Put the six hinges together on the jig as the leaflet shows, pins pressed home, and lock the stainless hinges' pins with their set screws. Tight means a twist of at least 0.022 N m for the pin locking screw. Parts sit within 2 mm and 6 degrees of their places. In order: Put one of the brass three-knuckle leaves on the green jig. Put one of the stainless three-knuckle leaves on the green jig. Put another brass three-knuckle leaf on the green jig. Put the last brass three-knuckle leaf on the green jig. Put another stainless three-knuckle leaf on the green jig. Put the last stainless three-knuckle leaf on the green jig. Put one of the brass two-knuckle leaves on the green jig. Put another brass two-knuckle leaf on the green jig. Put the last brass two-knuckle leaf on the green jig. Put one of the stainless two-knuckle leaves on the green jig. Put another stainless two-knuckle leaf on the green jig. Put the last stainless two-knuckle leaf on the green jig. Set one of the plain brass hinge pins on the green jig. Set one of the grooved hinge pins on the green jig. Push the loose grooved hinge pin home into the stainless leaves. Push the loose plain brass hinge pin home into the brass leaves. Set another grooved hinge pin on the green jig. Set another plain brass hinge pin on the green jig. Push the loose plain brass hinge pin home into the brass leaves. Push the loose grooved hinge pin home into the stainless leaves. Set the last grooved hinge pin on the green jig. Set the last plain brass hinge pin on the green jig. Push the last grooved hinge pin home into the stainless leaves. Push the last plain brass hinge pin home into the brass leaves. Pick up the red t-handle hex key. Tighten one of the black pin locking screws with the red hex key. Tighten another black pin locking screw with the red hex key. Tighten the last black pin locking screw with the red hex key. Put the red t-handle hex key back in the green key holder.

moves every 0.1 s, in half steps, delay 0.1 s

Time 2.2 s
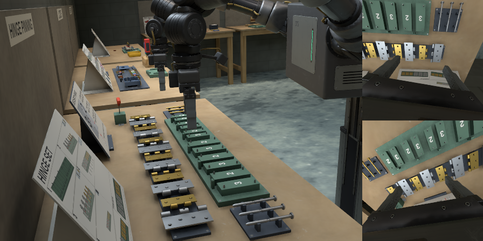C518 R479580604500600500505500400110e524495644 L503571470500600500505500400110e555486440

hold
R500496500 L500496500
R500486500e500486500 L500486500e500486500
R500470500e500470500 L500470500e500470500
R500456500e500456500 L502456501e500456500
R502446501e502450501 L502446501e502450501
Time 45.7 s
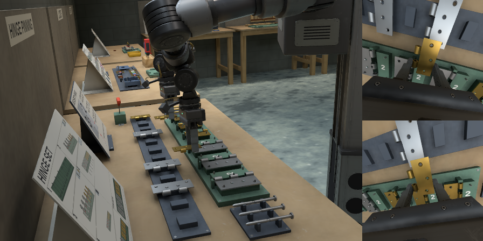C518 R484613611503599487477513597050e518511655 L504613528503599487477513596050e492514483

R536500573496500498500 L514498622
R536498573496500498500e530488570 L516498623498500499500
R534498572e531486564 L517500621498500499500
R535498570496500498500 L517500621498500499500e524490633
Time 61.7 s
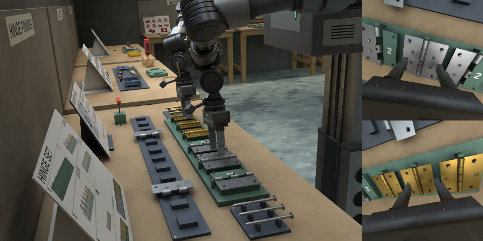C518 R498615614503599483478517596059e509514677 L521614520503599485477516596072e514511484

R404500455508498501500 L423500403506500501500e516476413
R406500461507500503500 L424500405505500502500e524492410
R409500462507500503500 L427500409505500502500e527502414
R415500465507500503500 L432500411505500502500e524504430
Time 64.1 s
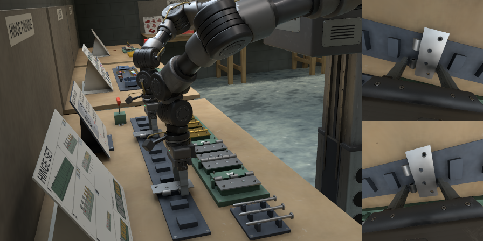C518 R467626600502600492477508597075e495519644 L494626486502600492477509597075e522517455

R499500497500500500460 L500500500500500500460
R500500500500500500460 L500500500500500500460
R500500500500500500460 L500500500500500500460
R500500500500500500490 L500500500500500500490
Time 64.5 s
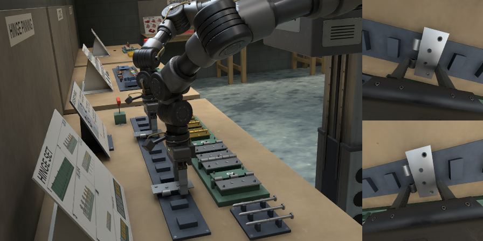C518 R467626599502600492477508597064e495519644 L494626486502600492477509597064e522517455

R500500500500500500490 L500500500500500500490
R500500500500500500490 L500500500500500500490
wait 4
R500482500 L500490500
R503462497 L500476500
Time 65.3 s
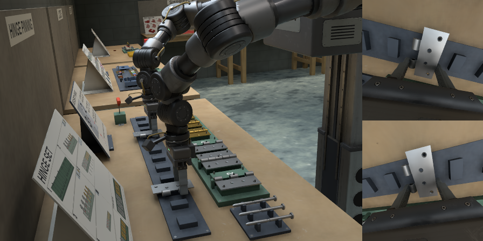C518 R467626599502600492477508597064e495519644 L494626486502600492477509597064e522517456

R514438489 L502452501
R535428476498500499500 L512438503
R561444457 L535440509
R580474441496500498500 L560458513496500498500
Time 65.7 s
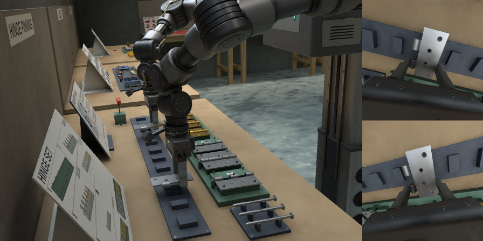C518 R469616597502600491477509597064e495513647 L494618486502600492477509597064e523512453

R591496433496500498500 L576480516495500498500
R589500432495500498500e495510476 L582492518495500498500
R589500432495500498500 L583500521496500498500
R591498433495498498500 L584500522496500498500e496504509
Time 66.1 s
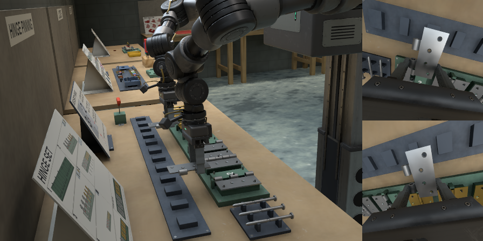C518 R486613585502599489478511597064e494514645 L508613489502599489477511597064e524509450

R593498432496500500500 L585498520495500498500
R593498434496500500500 L583498519495500498500
R591498433495500498500 L578500521495500498500
R587500436495500498500 L569502517
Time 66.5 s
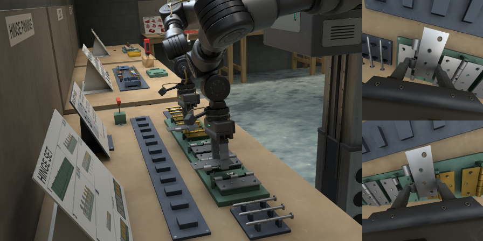C518 R504613571503599486478514596064e493518636 L524613493503599486477515596064e523510453

R569504447 L547508512496500498500
R551510463 L528514506
R528516482498498499500 L512518503
R512520492 L504516502
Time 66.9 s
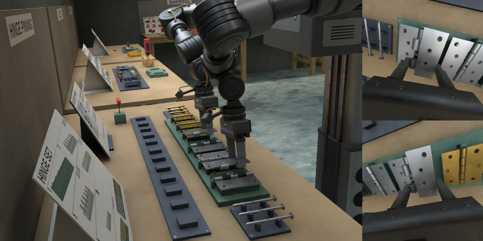C518 R518614561504599484478517596064e493523624 L535614495504599483477517596064e521515457

R502516501 L499510502
hold
hold
hold
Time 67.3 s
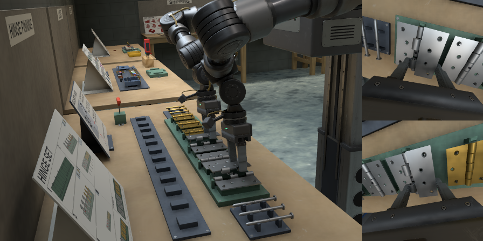C518 R520617560505598483477517596064e494526624 L535617496504598483477517596064e522517457

hold
hold
R501504498499500502500 L502506501499500502500
R501510498 L502512501
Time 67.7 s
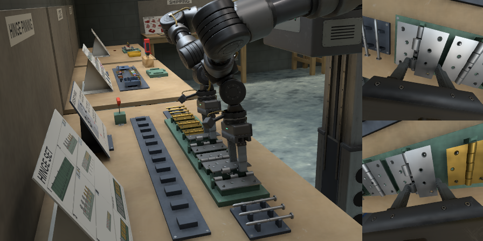C518 R520617560504598483477517596064e494526624 L535617495504599483477517596064e522517457

R503516499 L502516501499498502500
R503516499 L500516500
R502514501 L500514500
R500512500 L500512500
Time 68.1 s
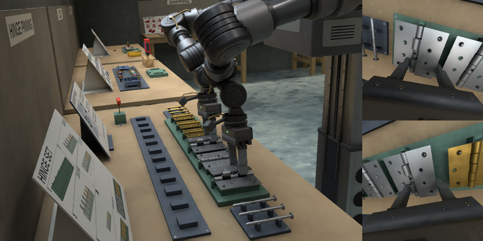C518 R520620560504598483477518596064e495528624 L535620496504598483476517596064e522519458

L500508500
R500504500500500500510 L501504498500500500510
R500500500500500500508 L501500498500500500508
hold
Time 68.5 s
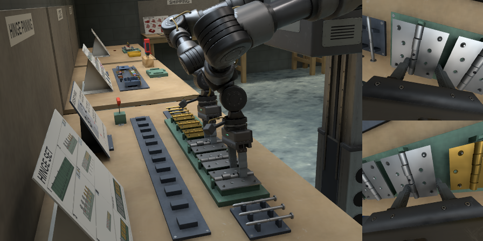C518 R520622560504598483477517596068e495529624 L535622496504599483476517596064e523521457

hold
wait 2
R502500501
hold
hold
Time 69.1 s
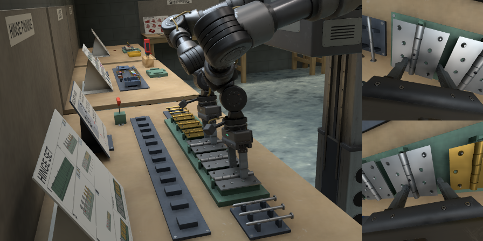C518 R520622560504598483477517596072e495529624 L535622495504598483476517596072e523521457

hold
R499480502 L500494500
R498464510e489464506 L500486500
R487464545502500501500e491464540 L502474496
R478476584504500502500e498468580 L503466488
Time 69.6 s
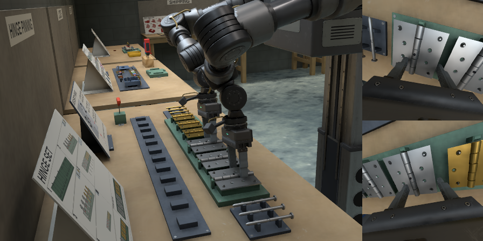C518 R520618560504598483477518596072e494527624 L535621495504598483476517596072e522520457

R473490611504500502500e508478606 L507472470502500501500
R470496618504500500460e514474613 L509482454505500502500
R470500618504500500460 L513494440506500501500
R470498613506500501460 L512498433506500501460
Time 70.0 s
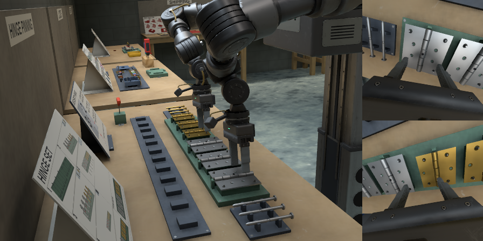C518 R515615580503599485477515596072e495521643 L536615490503599485476516596072e525515450

R472500612 L512500433506500501460
R470500613505500502465 L511500435505500502460e554484421
R470500618 L512500438505500502463
R470500618504500500500 L511498439
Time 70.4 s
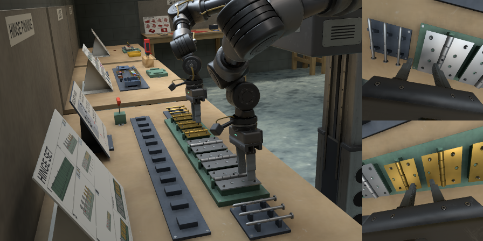C518 R509615602502599489477512597032e502517664 L539615477502599489476511596044e535513434

R470500618506500501500e550472581 L512498438504500500500e576502426
R469500615e549472572 L511500435506502501500e586504429
R470498613505500502500 L512502433506500501500e585502435
R470498613505502502500 L511500435505500502500e580490441
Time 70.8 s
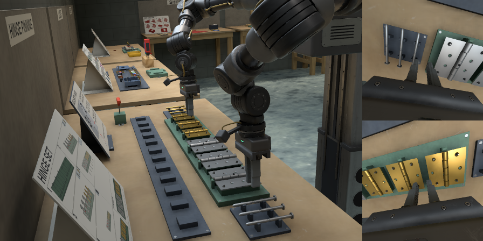C518 R503615626502600492477509597022e513512681 L541615465502600492477508597021e549512420

R469500615506502501500 L512498438505500502500e576486451
R469500615504500500500 L512498438505500502500
R468500617504500500500 L512498438506500501500
R471500616505500502500 L510500437
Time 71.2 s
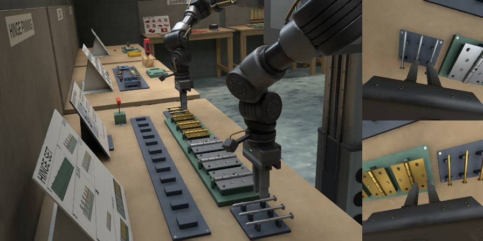C518 R496615649501600495477505597022e523508693 L543615452501600496477504597021e565510409

R471500616505500502500 L510500443504500502500
R471498612505500502500 L509502456504500502500
R472500603 L506506472
R477504588504500500500 L502512486
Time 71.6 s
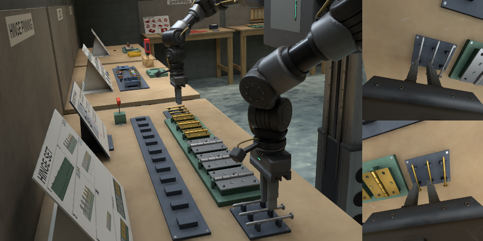C518 R491615672500600498477502597022e531507699 L545615441500600499477501597021e577508404

R484514556e497498497 L499514493
R491520525 L500512496
R498514505502500501500 L501508498
hold
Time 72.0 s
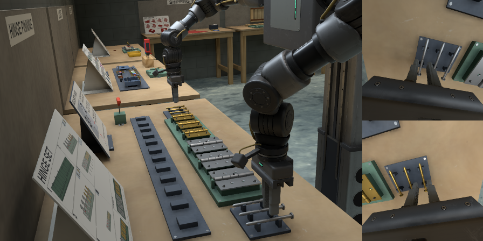C518 R487617684501600499477501597022e531507699 L545617439500600500477500597021e578509404

hold
hold
hold
hold
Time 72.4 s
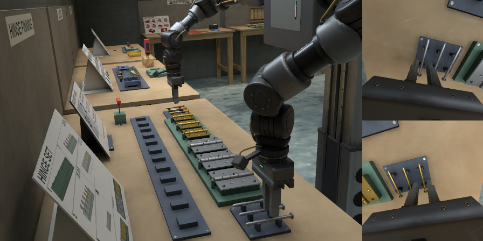C518 R487618684500600500477500597022e531507699 L546618438500600500477500597021e578509404

hold
R501500498
hold
hold
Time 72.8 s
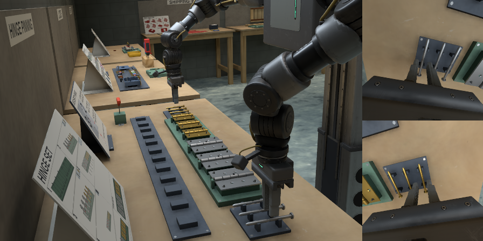C518 R487618684500600500477500597022e531507699 L545618438500600500477500597021e578509404

R499516502 L499516502
R497532501 L499532502
R498540499 L500538500
R498534499 L500534500
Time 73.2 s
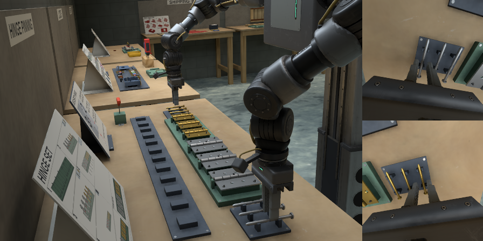C518 R487621684500600500477500597022e530509698 L545621439500600500477500597021e577511404

R500520500 L500522500
hold
hold
L502498501
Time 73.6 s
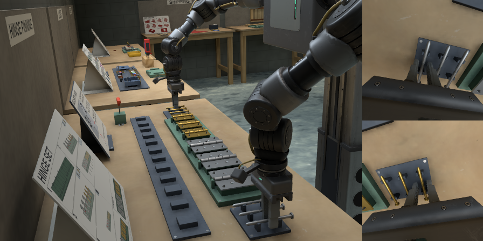C518 R487625684500600500477500597022e528511696 L545625439500600500477500597021e576513405

R500500500500500500478 L502498501502500501478
L500500500
hold
hold
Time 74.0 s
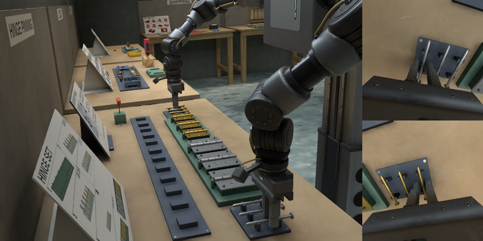C518 R487625684500600500477500597009e528511696 L545625439500600500477500597018e576513405

hold
hold
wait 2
R501484498 L500480500
R502466495 L502462505
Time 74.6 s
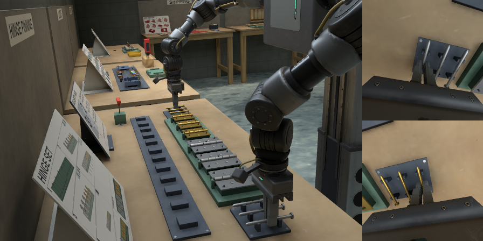C518 R487625684500600500477500597005e528511696 L545625439500600500477500597007e576513405

R517452477 L510452533
R537452455 L519456565
R555468435 L526470595e447502521
R562486423e511492509 L529488607
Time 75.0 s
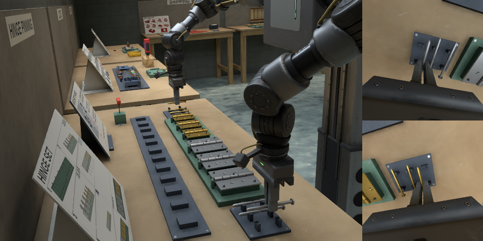C518 R490618680500600500477500597005e532507699 L547617445499600500477499597007e576511405

R565500417 L530498611
R564500414 L529500613
R567500412 L531502614
R568500414 L531500612
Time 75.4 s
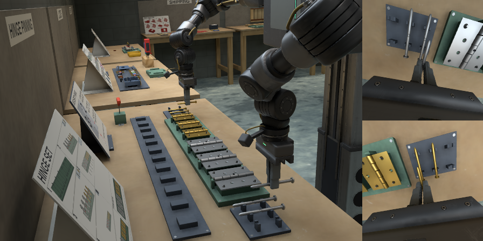C518 R503616664500600500477500597005e533507700 L553616467499600500477500597007e560515413

R568500416 L533500613e377542625
R562504424 L529502607
R542514444 L521512581
R525526467 L514522552
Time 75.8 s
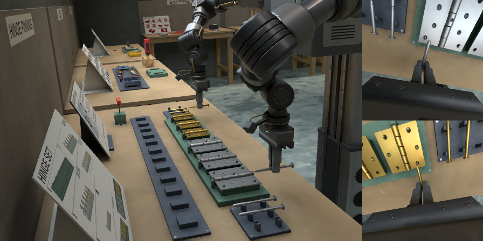C518 R516616647500600500477500597005e527511696 L559616489499600500477500597007e537524436

R512530483e484514486 L507530523
R506528492 L504530506500500500500
R503516497 L502520501
R502506501 L500508500
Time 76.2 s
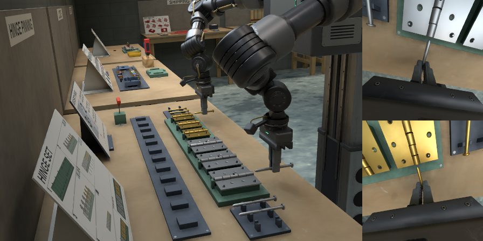C518 R519622643500600500477500597005e523514692 L561621496500600500477500597007e533531445

hold
hold
hold
hold
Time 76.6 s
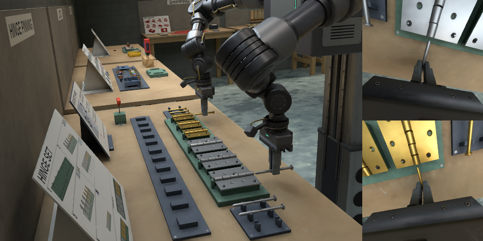C518 R519623643500600500477500597005e524515692 L561622496500600500477500597007e533532444

hold
R500500500
R496500500 L496500498
R490500498 L490498498
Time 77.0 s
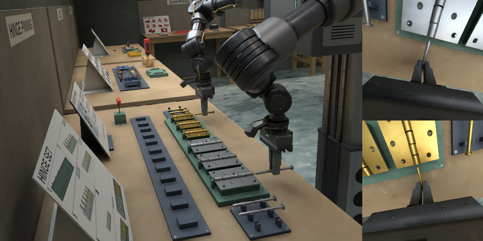C518 R519622643500600500477500597005e524515692 L561622496500600500477500597007e533532444

R485498495 L485498495
R483498495 L483498495
R486500496 L486500496
R492500499
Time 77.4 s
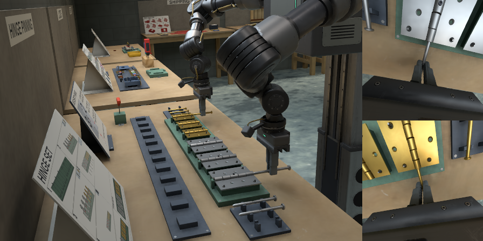C518 R517622642500600500477500597005e522515691 L559622495500600500477500597007e534530443

L498500499
hold
hold
R495498498 L490500498
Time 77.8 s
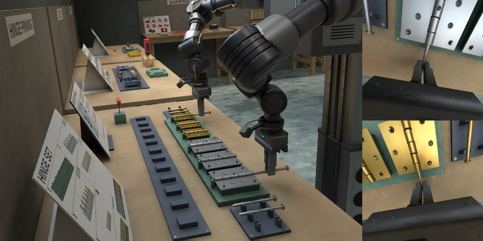C518 R516622642500600500477500597005e522515691 L558622495500600500477500597007e534530442

R486500496 L478498495
R479500493 L468498493
R476500494 L465500491
R478498495 L467500490
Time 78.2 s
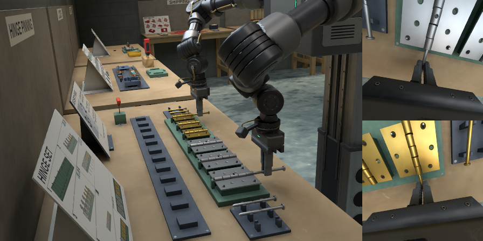C518 R513623642500600500477500597005e521515690 L554622494500600500477500597007e535528441

R483498495 L473500492
L482498496
R496498498499502502517 L493500497500500500515
hold
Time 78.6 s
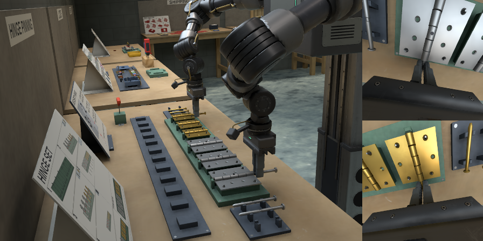C518 R510623641501600500477500597005e519515688 L548622493500600500477500597007e535526438

R500498500500500500500
L502498501
R500500500
L500500500
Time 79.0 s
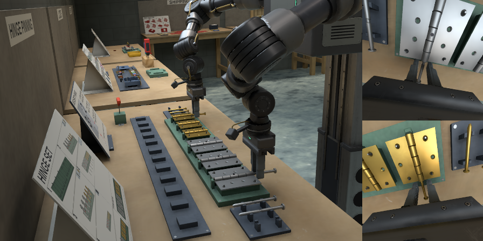C518 R510622641500600500477500597022e519514688 L548622492500600500477500597022e535526438

hold
hold
R504500500 L504500502
R514500502 L518500504
R530500507 L538500508e493510516
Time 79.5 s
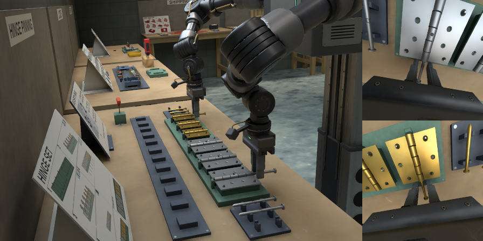C518 R510622641500600500477500597022e519515688 L548622493500600500477500597022e535526438

R549500513 L559500515
R561500516 L572498521
R557500514 L569498517
R544500509 L553498513
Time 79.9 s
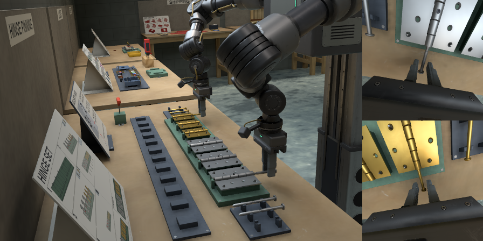C518 R518622643500600500477500597022e524515692 L559622495500600500477500597022e534530443

R524500504 L530500507
hold
hold
hold
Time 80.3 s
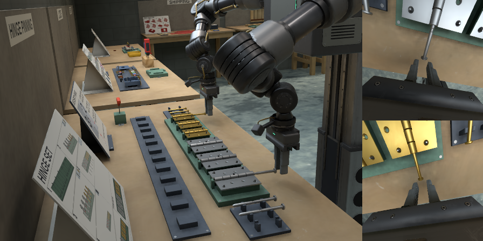C518 R524622644500600500477500597022e527516694 L566622497500600500477500597022e532534448

R500500500499500502478 L500500500500500500478
hold
R502500501500500500500
hold
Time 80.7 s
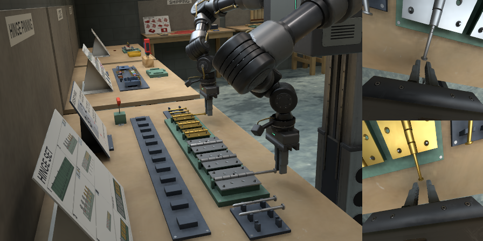C518 R524623644499600500477500597014e527516694 L566622497500600500477500597006e532534448

hold
hold
hold
hold
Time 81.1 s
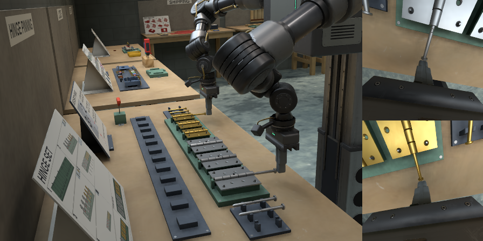C518 R524623644500600500477500597000e527516694 L566622497500600500477500597000e532534448

R492498499 L490500498
R480498496 L478500495
R466500492 L461500489
R457500488e474494480 L451500487
R447500486e471492476 L443500486
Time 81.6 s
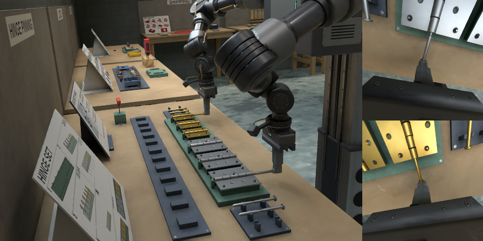C518 R521622644501600500477500597000e525516693 L562622496500600500477500597000e533532445

R441500485 L431502483
R439500484 L435502484
R449502486 L443502486
R459502489 L455502489
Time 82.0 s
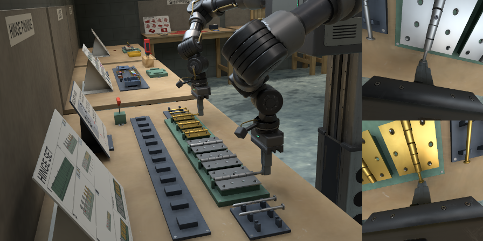C518 R514622642501600500477500597000e521514689 L553622494501600500477500597000e535528439

R467500490 L465502491
R476500494 L475502493
hold
hold
